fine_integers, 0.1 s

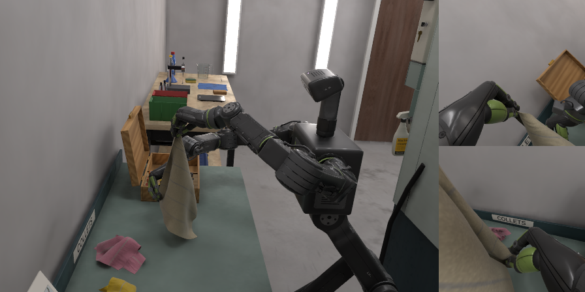R 586 44 129, -5 64 -77, 100 9 1, 0, tips 13 40 125, 23 47 125, 7 51 126, -10 40 60, -21 40 54. L 531 80 381, 50 -29 -81, -71 40 -58, 0, tips 14 -43 125, 24 -50 126, 7 -49 127, -10 -43 56, -22 -42 51. Base. Camera 484 1286 792, -7 -93 -35, -100 5 7
58605,4438,12879,-17260,-18941,-6287,0,1348,3981,12498,2343,4705,12467,666,5133,12561,-962,4019,5956,-2118,3985,5432,53052,7965,38066,-13718,23630,-7578,0,1385,-4268,12547,2362,-4976,12554,657,-4925,12666,-1003,-4258,5616,-2187,-4188,5112,0,0,0

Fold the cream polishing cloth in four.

58536,3713,13253,-17338,-19049,-6224,0,1891,7448,10763,1797,3263,11775,480,3559,11672,-967,4075,5777,-2119,4088,5232,52977,8301,38040,-13863,23558,-7425,0,1889,-8012,10663,1856,-3229,11774,442,-3150,11498,-1015,-4284,5603,-2152,-4188,5107,-1,-5,2
